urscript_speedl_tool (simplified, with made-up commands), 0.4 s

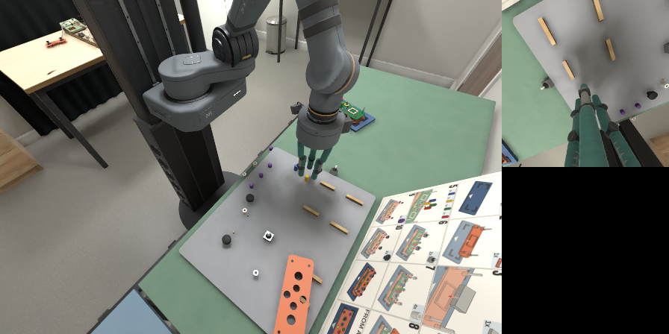R 138 518 393, 0 100 0, -34 0 -94, 27. Base. Camera 572, -4 78 62, 100 5 0

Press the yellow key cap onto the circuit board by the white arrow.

speedl(in_tool([-0.001, 0.000, 0.047, 0.00, 0.00, 0.00]), a=5)
rq_move(201)
set_base([0.000, 0.000, 0.000])
